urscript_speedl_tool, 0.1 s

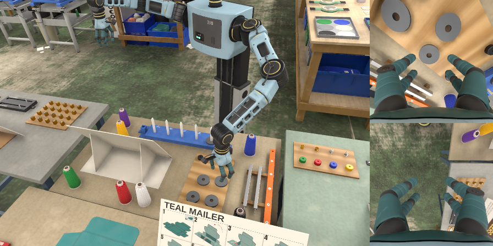R -483 558 1429, 0 100 0, -29 0 -96, 49, tips 19 -33 131, 19 33 131, -19 33 131, -19 -33 131. L 96 891 730, 0 100 1, -42 -1 91, 59, tips 18 38 131, 19 -37 131, -19 -38 131, -19 38 131. Base. Camera 968, -4 64 77, 100 7 0

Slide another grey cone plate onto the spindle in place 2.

speedl(in_tool([0.000, 0.000, 0.000, 0.00, 0.00, 0.00]), a=5) # right
rq_move(142) # right
set_thumb([0.000, 0.000, 0.000]) # right
set_index([0.000, 0.000, 0.000]) # right
set_middle([0.000, 0.000, 0.000]) # right
set_ring([0.000, 0.000, 0.000]) # right
speedl(in_tool([0.000, -0.001, 0.034, 0.00, 0.00, 0.00]), a=5) # left
rq_move(118) # left
set_thumb([0.000, 0.000, 0.000]) # left
set_index([0.000, 0.000, 0.000]) # left
set_middle([0.000, 0.000, 0.000]) # left
set_ring([0.000, 0.000, 0.000]) # left
set_base([0.000, 0.000, 0.00])
